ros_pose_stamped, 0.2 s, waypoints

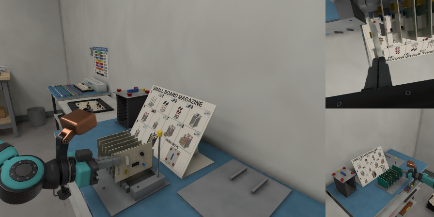R 540 -414 133, 97 -16 -17, 16 99 -3, 1. Base. Camera 267 -825 463, 72 61 -32, 66 -75 4
pose: {position: {x: 0.5404, y: -0.4145, z: 0.1326}, orientation: {x: 0.054, y: 0.764, z: -0.062, w: 0.640}}
gripper: {position: 0.0005}
base: {forward: 0.0000, left: 0.0000, turn_left: 0.000}

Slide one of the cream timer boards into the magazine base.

pose: {position: {x: 0.5503, y: -0.3915, z: 0.1851}, orientation: {x: -0.001, y: 0.762, z: -0.133, w: 0.634}}
gripper: {position: 0.0004}
base: {forward: -0.0001, left: 0.0001, turn_left: 0.000}
